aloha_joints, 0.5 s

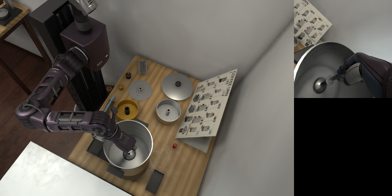R joints 137 70 -124 102 92 -63 26, 508 -323 307, 1 1 -100, 100 10 1, 3, tips 13 29 104, 20 42 106, 5 48 105, -8 35 48, -18 35 44. Torso joints 607. Base. Camera 653 -499 1152, -20 42 -88, 85 52 5
[2.389, 1.217, -2.163, 1.772, 1.604, -1.095, 0.447, 0.04, 0.013, 0.029, 0.104, 0.020, 0.042, 0.106, 0.005, 0.048, 0.105, -0.008, 0.035, 0.048, -0.018, 0.035, 0.044, 0.607, 0.000, 0.000, 0.000]

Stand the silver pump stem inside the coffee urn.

[2.327, 1.234, -2.108, 1.783, 1.574, -1.097, 0.455, 0.00, 0.014, 0.037, 0.102, 0.019, 0.039, 0.104, 0.005, 0.043, 0.103, -0.008, 0.035, 0.048, -0.018, 0.034, 0.044, 0.607, 0.000, 0.000, 0.000]
